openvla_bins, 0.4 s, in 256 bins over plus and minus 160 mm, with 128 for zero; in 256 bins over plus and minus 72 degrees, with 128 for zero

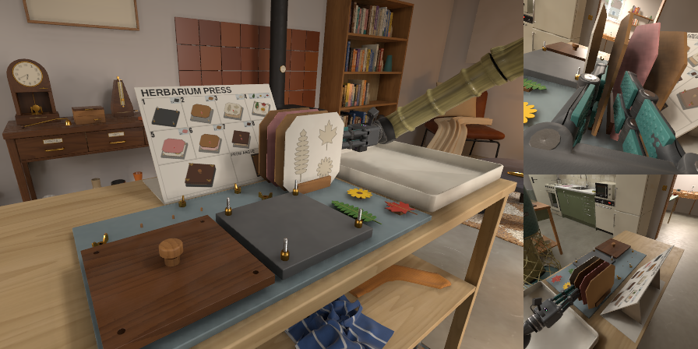R 211 -99 847, -82 19 -55, -58 -29 76, 20. Base. Camera 1140, 1 -94 -34

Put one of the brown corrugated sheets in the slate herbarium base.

122 129 124 128 128 128 46 128 128 128
